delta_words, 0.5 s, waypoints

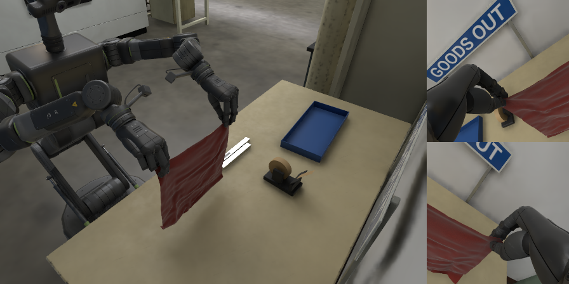R -122 504 489, 24 95 -20, 74 -31 -60, 0, tips 16 39 124, 24 49 125, 7 48 125, -10 43 56, -22 42 51. L 42 504 693, 24 95 -20, -74 31 60, 0, tips 16 -40 126, 26 -49 125, 9 -50 127, -10 -43 56, -22 -42 51. Base. Camera 1592, 0 64 76, 100 0 0

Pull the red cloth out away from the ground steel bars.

R right 0t501514495i498494498m499493497r500500500l500500500 L right 0t501480493i496509496m497511494r500500500l501501500 B500500500
